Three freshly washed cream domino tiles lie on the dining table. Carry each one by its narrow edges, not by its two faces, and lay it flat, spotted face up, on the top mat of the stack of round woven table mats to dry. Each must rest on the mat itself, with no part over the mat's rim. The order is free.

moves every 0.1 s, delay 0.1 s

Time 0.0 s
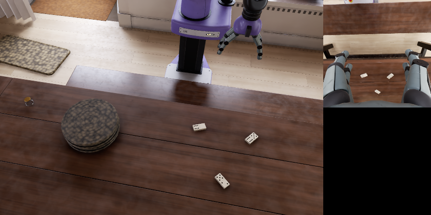C553 R575663442500600500598500482126t518426647i518574647m482574647r482426647e554561512

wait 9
R500501498
R501505488498503501500t500506500i500494500m500494500r500506500
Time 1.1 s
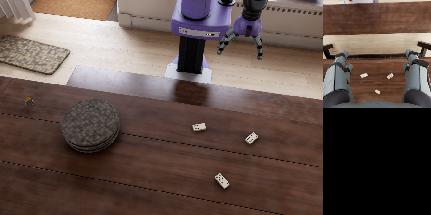C553 R575663442500600500598500482126t518426647i518574647m482574647r482426647e554561512

R502511476496507502500t500512500i500489500m500489500r500511500
R503516465494510504500t500511500i500489500m500489500r500511500
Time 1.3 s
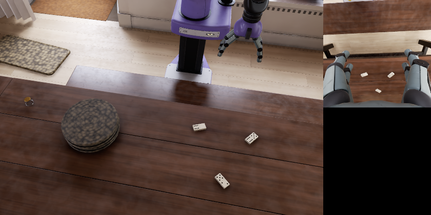C553 R575665438499600498598501479124t518430647i518570647m482570647r482430647e555562510

R504520458493513504500t500509499i500490499m500490499r500510499
R504521455492513504500t500506500i500489500m500489500r500511500
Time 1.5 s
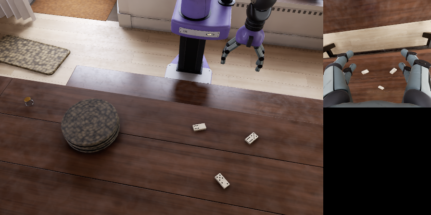C553 R576669429495600494595503470108t518438647i518562647m482562647r482438647e558564505

R504521455492513505500t500505500i500489500m500489500r500511500
R504521455492514505500t500505500i500488500m500488500r500512500
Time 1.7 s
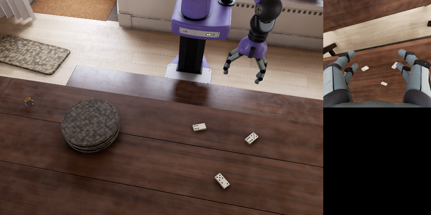C553 R577673419491599489592504461097t518442647i518555647m482555647r482445647e562569498

R504521454492513505500t500507500i500489498m500489498r500511498
R504521454492513504500t500508500i500489493m500489493r500511493
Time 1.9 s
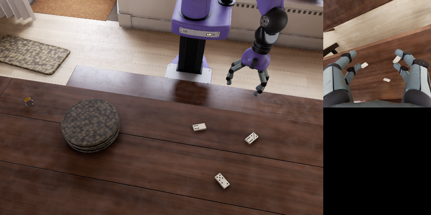C553 R578678409486598485587505451087t518446647i518548647m482548647r482452647e567575491

R504521454491513504500t500508500i500488487m500488487r500512487
R504522454491514505500t500509497i500488486m500488486r500512486
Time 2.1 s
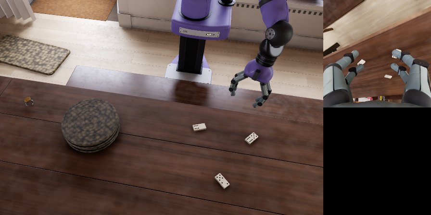C553 R579683399481596481581504442074t518451647i518540642m482540642r482460642e572583484

R505522455491514505500t500509494i500489491m500489491r500511491
R505523455492513505500t500509490i500496496m500496496r500504496
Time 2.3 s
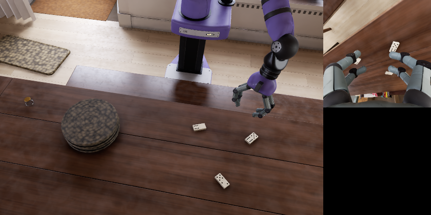C553 R580688389475594478574504433059t518457645i518532633m482532633r482468633e576592478

R504525458492512504500t500511487i500497499m500497499r500503499
R503528470494509503500t500511490
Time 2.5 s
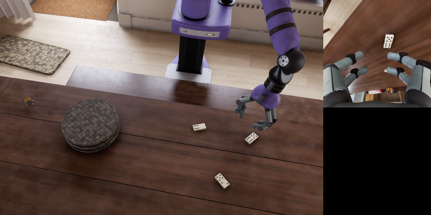C553 R580693379470592475567502426050t518463639i518529631m482529631r482471631e580604472

R501526483496505502500t500508497i500497499m500497499r500503499
R500516492t500503503i500488495m500488495r500512495
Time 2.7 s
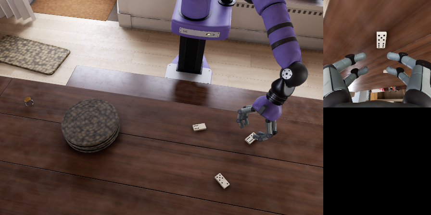C553 R581699373466590474563501422042t518471632i518528631m482528631r482472631e582616467

R500505498499501500500t500495502i500499500m500499500r500501500
R500499500t500499497
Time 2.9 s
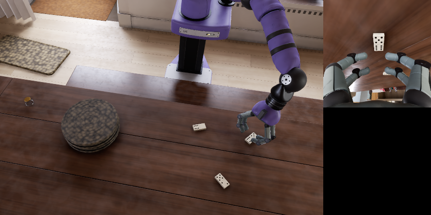C553 R581702372466590473562500422034t518472634i518522628m482522628r482478628e582621465

Rt500501496
Ri500503501m500503501r500497501
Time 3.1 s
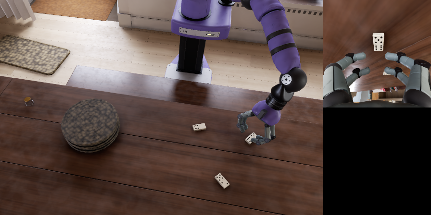C553 R581702372466590473561500421039t518470632i518525630m482525630r482475630e582621465

Rt500502499
hold
Rt500501500
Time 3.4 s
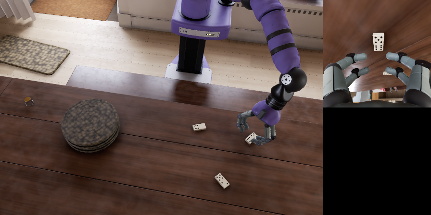C553 R581702372466590473562500421039t518472630i518527631m482527631r482473631e582621465

R500501500
R503506500500499500500
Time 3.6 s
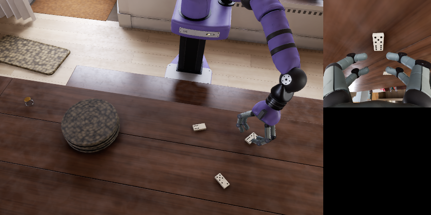C553 R581702372466590473562500421038t518473630i518527631m482527631r482473631e582621465

R505512500
R503514501499499500500
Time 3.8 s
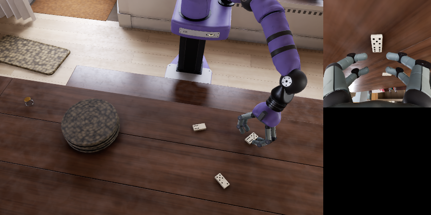C553 R582704371466590473562500422038t518473630i518527631m482527631r482473631e583622465

R502514501
R503511500
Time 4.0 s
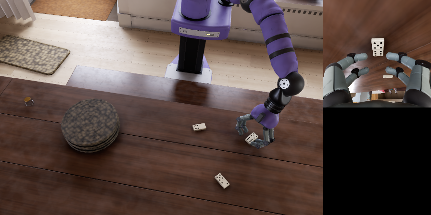C553 R581707372466590472562500422038t518473630i518527631m482527631r482473631e583624465

R503509500
R502504501
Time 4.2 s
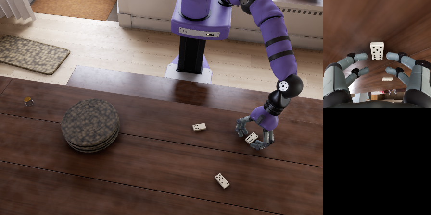C553 R582710371466590472563500422038t518473630i518527631m482527631r482473631e583625465

hold
hold
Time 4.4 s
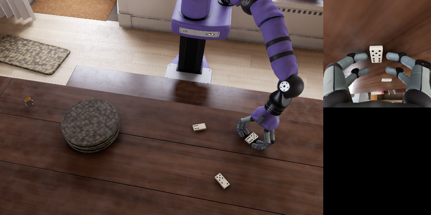C553 R583710372466590472563499423038t518473630i518527630m482527631r482473631e584626465

hold
R497500499t500506500i500495500m500494500r500506500
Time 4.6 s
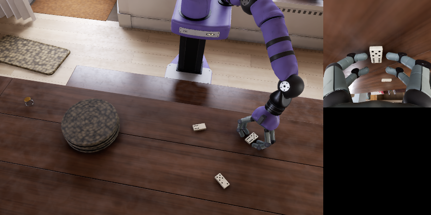C553 R583710372466590472563499423038t518473630i518527630m482527631r482473631e584626465

Rt500511500i500489500m500489500r500511500
Rt500501500i500498500m500498499r500502499
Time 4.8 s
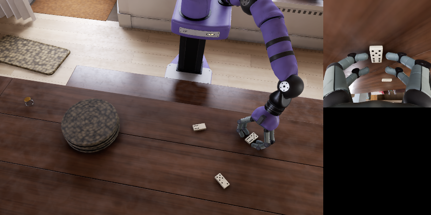C553 R583710372466590472563499422032t518476630i518524630m482524631r482476631e584626465

R499500500t500500499i500497499m500497498r500503498
Rt500500499i500499499
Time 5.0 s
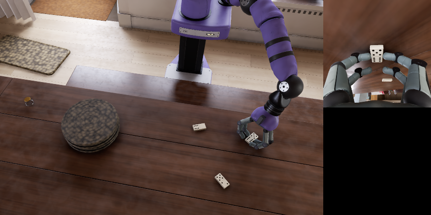C553 R583710371466590472563500422026t518479630i518520630m482521630r482479630e583626465

hold
Rm500498500r500502500
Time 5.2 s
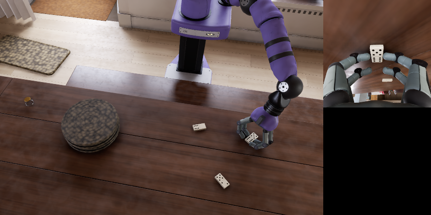C553 R582710371466590472563500422025t518479629i518520629m482520629r482480629e583626465

Rt500501500i500498500m500498500r500502500
Rt500501500
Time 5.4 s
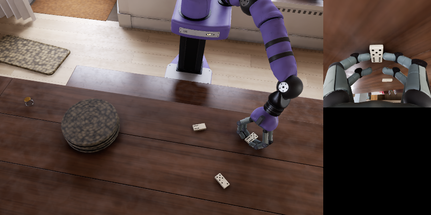C553 R582711371466590472563500422023t518480629i518519629m482519629r482481629e583626464

Ri500498500m500498500r500502500
Rt500502500
Ri500498500
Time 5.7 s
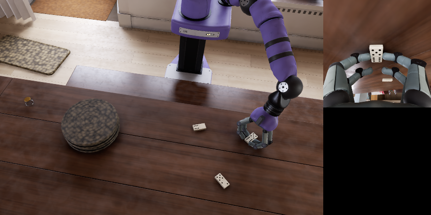C553 R582710371466590472563500422022t518480630i518518630m482517629r482483629e583626464

Rt500502500m500499500r500501500
R501500501t500502500i500497499m500499500r500501500
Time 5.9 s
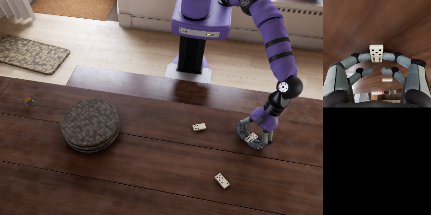C553 R582710371466590472563500422022t518481630i518518630m482517629r482483629e583626464

R500495501
R498487501m500499500r500501500
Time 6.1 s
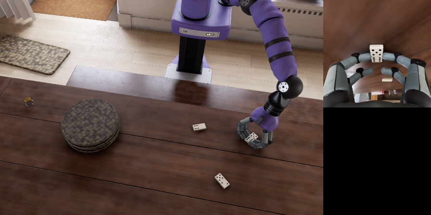C553 R582710371466590472563500422021t518481630i518518630m482516629r482484629e583626464

R488481502t500502499i500496499
R473480504500498500500
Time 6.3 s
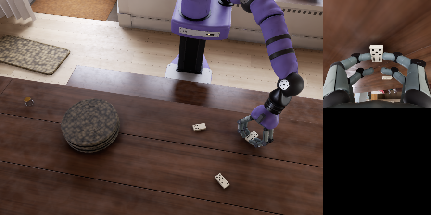C553 R581707372466590472563499422021t518481630i518518630m482516629r482484629e583624465

R460483505500497500500e487468505
R452487506501497500500e483471505
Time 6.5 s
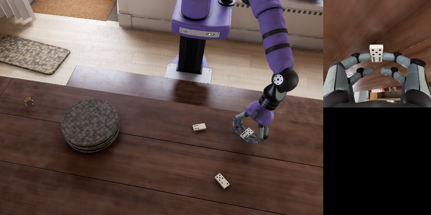C553 R574703372467590471564499423021t518481630i518518630m482516629r482484629e581617466

R449491506501497500500e478474503
R447492507500497500500
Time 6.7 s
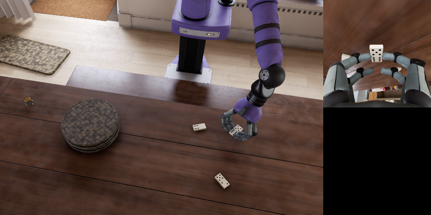C553 R563700374467590471566500425021t518481630i518518630m482516629r482484629e577611467

R448492507500497500500t500503499m500499500r500501500
R448493507500497500500
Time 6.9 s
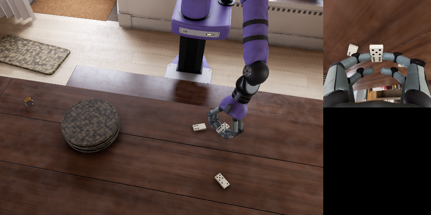C553 R551699375468590470568500427021t518481630i518518630m482515629r482485629e572605468

R447493507500496501500
R448492507500496501500m500499500r500501500
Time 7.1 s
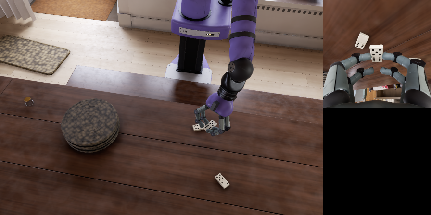C553 R540697376469590469570500428020t518482630i518518630m482515629r482485629e565601468

R448492506500497500500
R447492506500497500500i500496498
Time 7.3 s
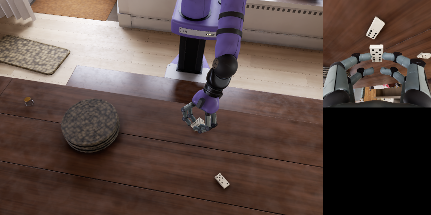C553 R528696378469590468572500431020t518482630i518518630m482514629r482486629e559597468

R448492507500497500500
R448492507500497500500
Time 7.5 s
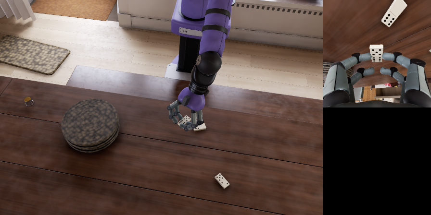C553 R517694379470590468574500432020t518482630i518518630m482514629r482486629e551595469

R448493507500496500500
R448493507500496500500
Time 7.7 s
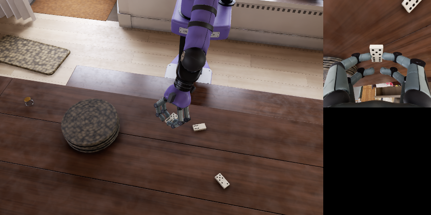C553 R505692380471590467575500434020t518482630i518518630m482514629r482486629e543593470

R447492507500497500500m500499500r500501500
R447492506500497499500i500495499
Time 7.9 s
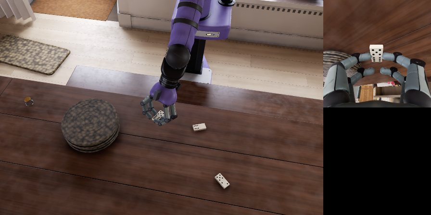C553 R493691382472590466577500436020t518482631i518518630m482514629r482486629e535592471

R448493507500496499500
R448492507500496500500t500504498i500495498
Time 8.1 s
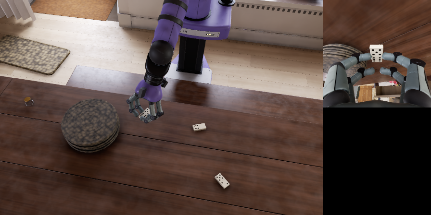C553 R482689383473590465579500438020t518482631i518518630m482513629r482487629e526592472

R448492507500497500500
R448493507499497500500
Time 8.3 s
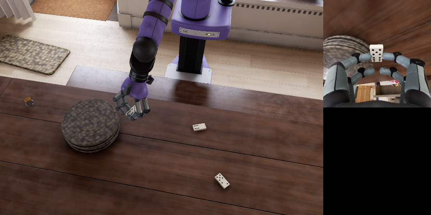C553 R470687384474590465581500441020t518482630i518518631m482513629r482487629e517593474

R448494507499497500500
R449493506500497500500
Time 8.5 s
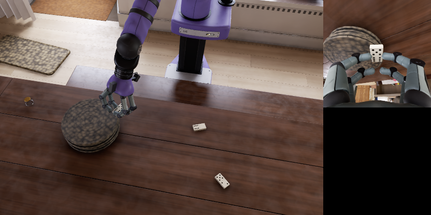C553 R458686386475590464582500443020t518482630i518518630m482513629r482487629e509595476

R455497506500497500500
R465503505
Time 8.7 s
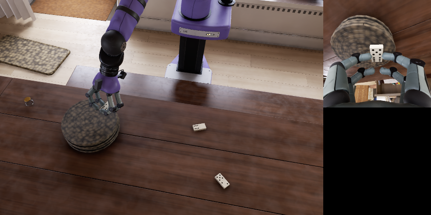C553 R447685387476590464583500445020t518482630i518518630m482513629r482487629e502598478

R478505503
R491503501
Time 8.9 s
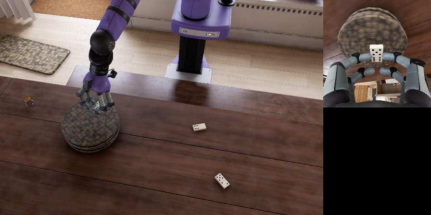C553 R441686388476590463584500445020t518482630i518518630m482513629r482487629e496602479

hold
hold
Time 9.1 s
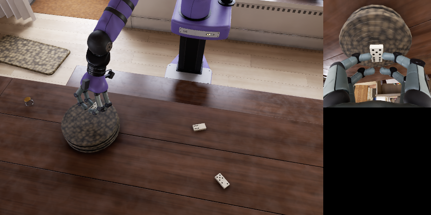C553 R440686388476590463584500445020t518482630i518518630m482513629r482487629e495603479

hold
R499507501
R498514502
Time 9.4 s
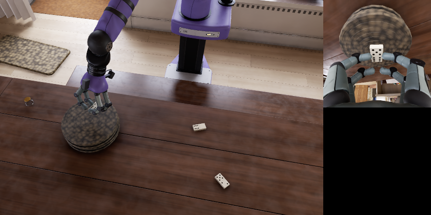C553 R440686388476590463584500445020t518482630i518518630m482513629r482487629e495603479

R498517502
R499514501
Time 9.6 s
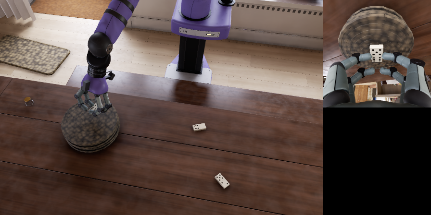C553 R439690388476590463584500445020t518482630i518518630m482513629r482487629e494605479

R500511500
R500509500
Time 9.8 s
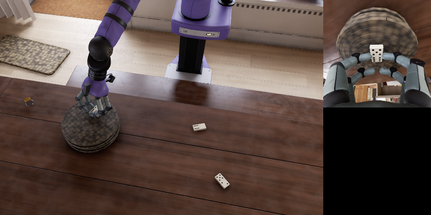C553 R439693389476590463584500445020t518482630i518518630m482513629r482487629e494606478

hold
R500501501
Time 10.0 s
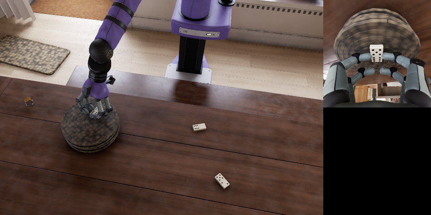C553 R439695388476590463584500445020t518482630i518518630m482513629r482487629e494607478

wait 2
Rt500502500i500496499
Rt500501500i500498500
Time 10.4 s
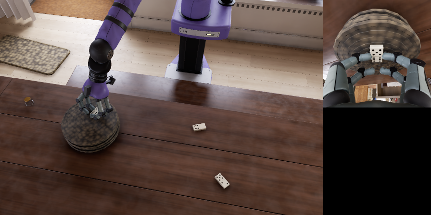C553 R439695389476590463584500445020t518482630i518518630m482513629r482487629e494607478

R500500500t500499500i500501500m500501500r500499500
Rm500502500r500498500
R500500500t500498500i500502500m500503500r500497500
R501497500t500497500i500503500m500503500r500497500
R504489500t500494500i500506500m500507500r500493500
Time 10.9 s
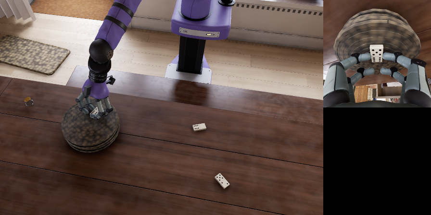C553 R439695389476590463584500445023t518481630i518519630m482515629r482485629e494607478

R509482499500501500500t500492501i500508500m500510501r500490501
R525484499500505501500t500495501i500505501m500509502r500491502
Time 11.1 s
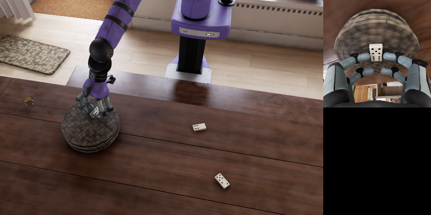C553 R440693389476590463584500445028t518478630i518522630m482517629r482483629e494606478

R541490498500510501500t500498500i500503500
R550496497499512502500i500501500m500503501r500497501e549478487
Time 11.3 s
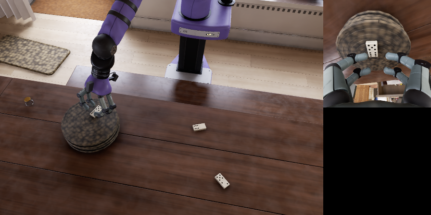C553 R444690389475590464582500443037t518473631i518526630m482524630r482476630e499601478

R551502497499513502500e553485485
R551504497499513501500e553491486
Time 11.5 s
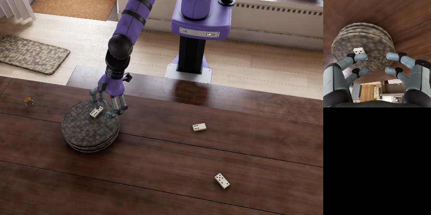C553 R455689388470589465576500435038t518473630i518527630m482526631r482474631e509596475

R551504498499513501500e552495488
R551503498500513502500
